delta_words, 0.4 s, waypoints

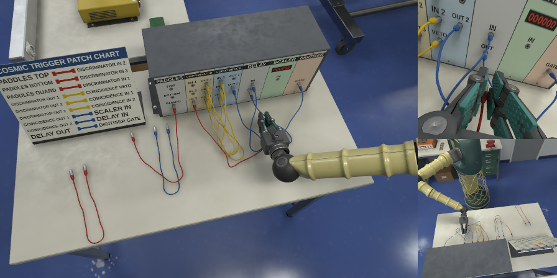R 220 898 514, -16 34 93, 99 0 17, 10. Camera 989, 2 90 44, 100 -2 0

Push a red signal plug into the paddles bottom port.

R left 42 up 70 near 27 ccw 1 close 10
